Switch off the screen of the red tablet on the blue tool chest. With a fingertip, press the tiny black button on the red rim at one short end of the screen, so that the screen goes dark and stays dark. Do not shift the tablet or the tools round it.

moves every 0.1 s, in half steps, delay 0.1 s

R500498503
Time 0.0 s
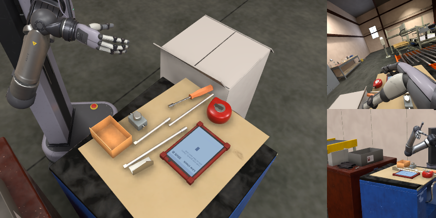C552 R468641426582533547551495414080t513490603i518589604m503590605r489590602e385695413

Rt506503501i500503499m500501500
Rt531522501i501508497m500508499r500503499
Rt548548489i503520488m500521494r499511496
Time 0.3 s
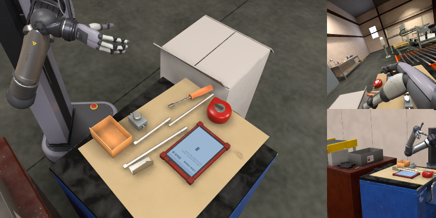C552 R468641426582533547551495414080t514490604i518590604m503590605r489590602e385694413

Rt541569472i504526481m500528489r497523487
Rt509574461i504523481m500525486r496525483
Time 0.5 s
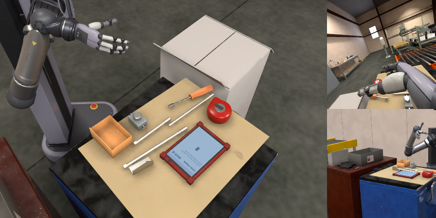C552 R468641426582533547551495414076t544510604i519597601m503600604r489594601e385694413

Rt488552469i502514487m500517487
Ri501504496m501508493
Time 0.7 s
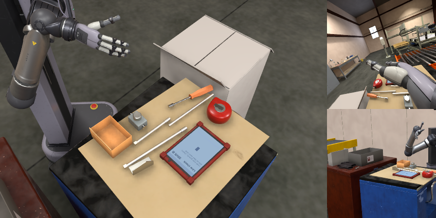C552 R468641426582533547551495414044t568559578i521613589m503619595r487612591e385694413

Rt489508497i501502498m501501499r500503497
Rt494499505i501494505m500474516r500493506
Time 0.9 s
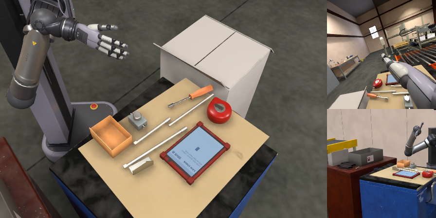C552 R468641426582533547551495414026t554583565i522618585m503626588r485619585e385694413

Rt492491511i502485511m500428511r503454518
Rt486486513i502480514m501413475r505419497
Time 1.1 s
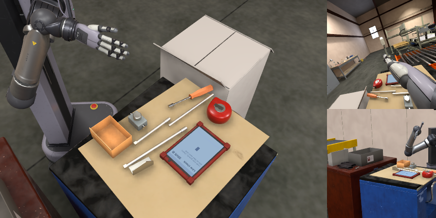C552 R468641426582533547551495414021t549584566i523616586m504619594r486618585e385694413

Rt481485509m501440452r506425462
Rt486492504r500461450
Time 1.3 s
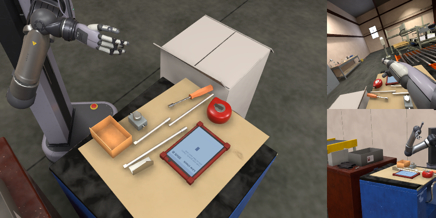C552 R468641426582533547551495414000t542576575i524604596m504554598r491570600e385694413

Rt493496501i500493503r500493469
Rt498498501m500500494r501501489
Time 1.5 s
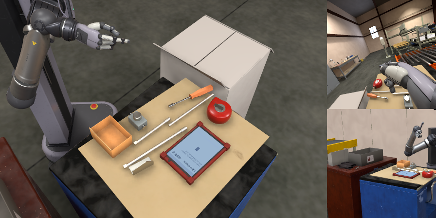C552 R468641426582533547551495414000t530569579i525597600m505533561r491530562e385694413

R503500503t500497501m500501495r501500496
R507508492499504504500
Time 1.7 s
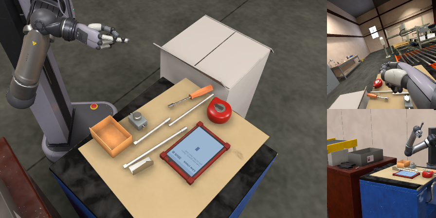C552 R468641426582533547551495414000t528569579i525593602m505533557r491532552e385694413

R515518476498512514500t499498500m500500498
R526534454498520524500t499499500
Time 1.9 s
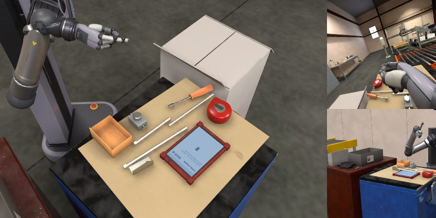C552 R469642425582533546551495414000t528567580i525592602m505534554r492531550e385694413

R536548434497528531500
R544560422497530534500
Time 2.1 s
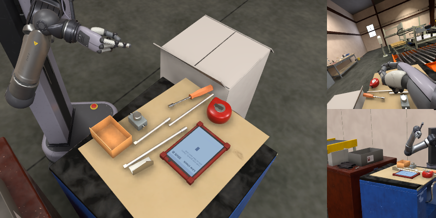C552 R470644422582538542546498411000t527566579i525592602m505534554r492531550e385693412

R546566416496532536500
R546568416496532536500
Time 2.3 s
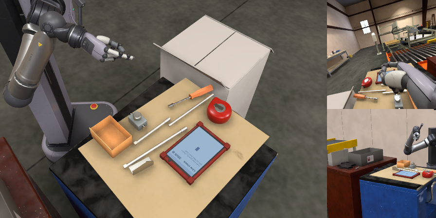C552 R474649415581547535539501408000t527566579i525592602m505534553r492531550e384690411

R548570417496534536500
R549572418496534536500
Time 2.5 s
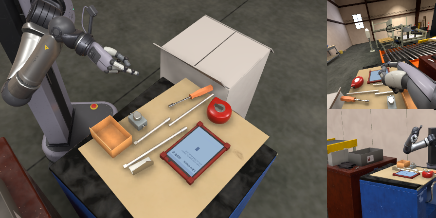C552 R478655407579555527530504405000t527566579i525592602m505534553r492531550e385686410

R552574418496534536500
R552576418494532534500
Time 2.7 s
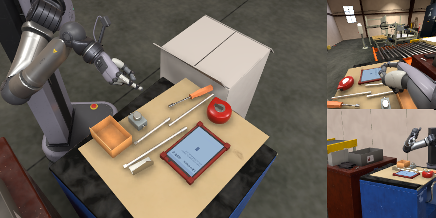C552 R482662400575564519520506402000t527566579i525592602m505534553r492531550e387683408

R552580421494532534500
R553584424496532536500
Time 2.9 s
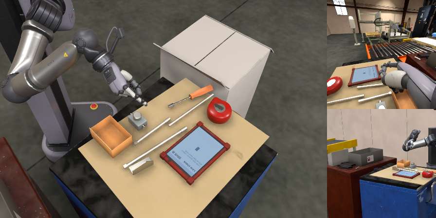C552 R486668392569571512510506401000t527566579i525592602m505534553r492531550e390678407

R553588427496532536500
R550590433497530531500
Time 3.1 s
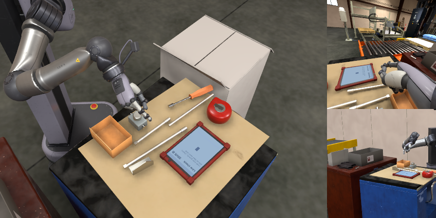C552 R490676386562578505501505400000t527566579i525592602m505534553r492531550e394674406

R546588444496524526500
R535578459496516517500
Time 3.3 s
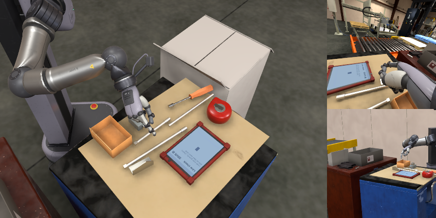C552 R494684379554584499491504400000t527566579i525592602m505534553r492531550e400669405

R525564477
R515544489
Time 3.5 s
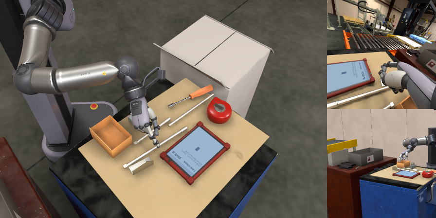C552 R497691375548587495486502401000t527566579i525592602m505534553r492531550e405666405

R505522497500502500500
hold
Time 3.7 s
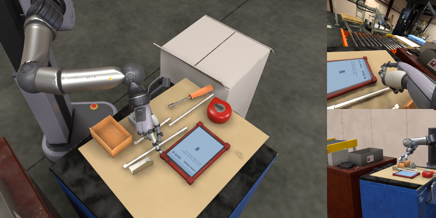C552 R499696373547588494484501401000t527566579i525592602m505534553r492531550e406665405

hold
R500498503
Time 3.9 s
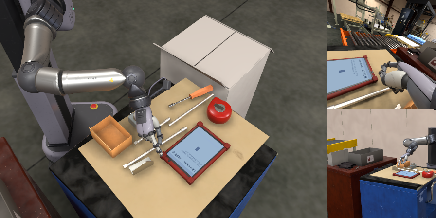C552 R499697373547588494484502401000t527566579i525592602m505534553r492531550e407665405

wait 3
R500498503
R500496503
hold
hold
R500498503
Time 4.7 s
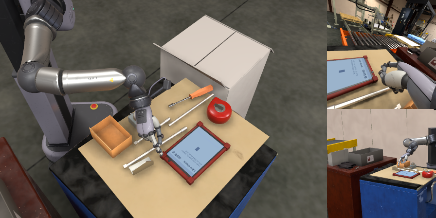C552 R499697373547588494484502401000t527566579i525592602m505534553r492531550e407665405

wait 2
R510508504
R523518504
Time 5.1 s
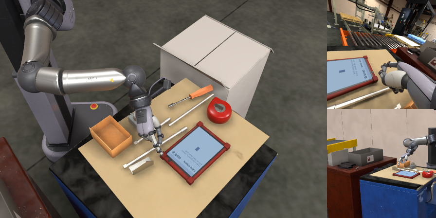C552 R499697373547588494484502401000t527566579i525592602m505534553r492531550e407665405

R529524504
R529528504
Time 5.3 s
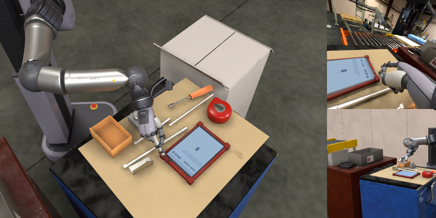C552 R501698373547588494484502401000t527566579i525592602m505534553r492531550e408664406

R520526504
R513526503
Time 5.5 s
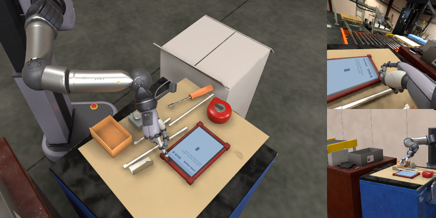C552 R504701373547588494484502401000t527566579i525592602m505534553r492531550e411663406

R507524504
R503522503
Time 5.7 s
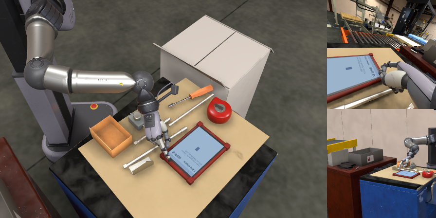C552 R505703374547588494484502401000t527566579i525592602m505534553r492531550e412662406

R502520501
R500518500
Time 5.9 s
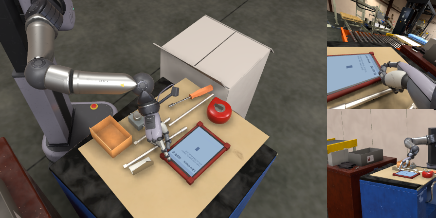C552 R505705374547588494484502401000t527566579i525592602m505534553r492531550e413662407

R499512502
Ri499500500
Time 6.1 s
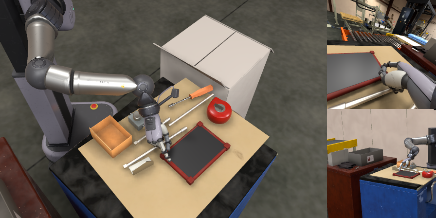C552 R505707374547588493484501401000t527566579i525592602m505534553r492531550e413662407

hold
hold
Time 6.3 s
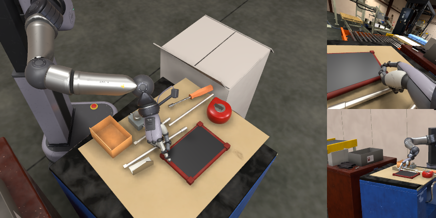C552 R505707374547588493484501401000t527566579i526593602m505534553r492531550e413662407

R500488500
R499468502i497499501
R493440502
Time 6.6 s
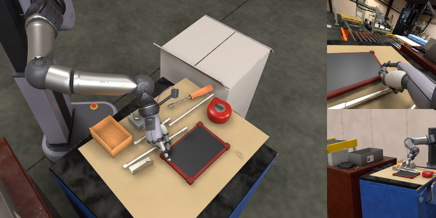C552 R505707374547588493484501401000t527566579i525593602m505534553r492531550e413662407

R483416504i499500500
R472400508i501500500
